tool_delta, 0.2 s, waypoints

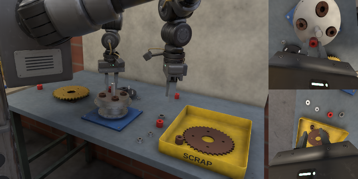R 131 288 690, 0 100 0, -1 0 100, 40. L -92 348 921, 0 100 0, -96 0 -27, 27. Base. Camera 471, 1 36 93, 100 -3 0

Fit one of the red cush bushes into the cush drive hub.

R500500500 L500500505500500500473 B500500500
